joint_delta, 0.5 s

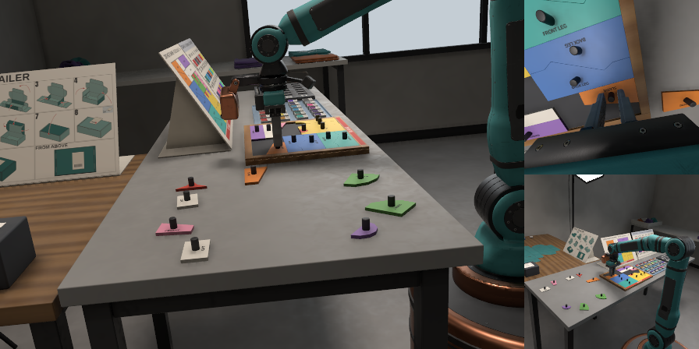R joints -6 -2 115 0 67 -4, 603 61 41, 0 0 -100, -18 98 0, 22. Camera 378 1248 331, 21 -93 -30, -98 -19 -9

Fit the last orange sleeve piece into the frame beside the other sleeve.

R429516445499539525500
